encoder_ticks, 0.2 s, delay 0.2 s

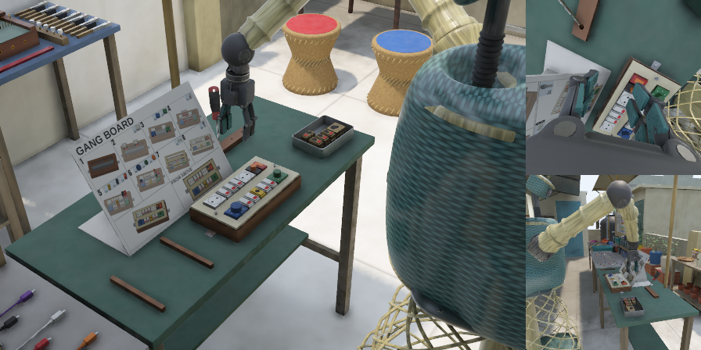R joints 129 34 38 112 -64 -51 -37, 690 -161 957, 2 7 -100, -100 -3 -2, 58. Torso joints 642. Base. Camera -110 1146 1905, 39 -71 -59, -88 -47 -2
3520,2429,2475,3327,1316,1462,1629,58,642,0,0,2048

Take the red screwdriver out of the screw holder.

3503,2525,2536,3220,1420,1321,1330,58,642,0,0,2048
